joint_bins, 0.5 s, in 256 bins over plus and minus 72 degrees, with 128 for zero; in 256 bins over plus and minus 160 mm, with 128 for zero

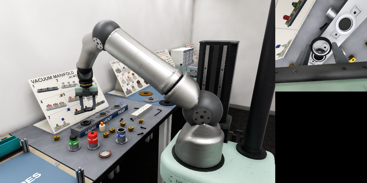R joints 76 51 -38 80 34 60 18, -59 -604 102, 0 0 -100, -65 76 0, 51. Torso joints 513. Base. Camera 582 109 494, -81 -50 -31, -53 85 -1

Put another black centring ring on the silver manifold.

140 130 131 134 130 119 113 94 128 128 128 128
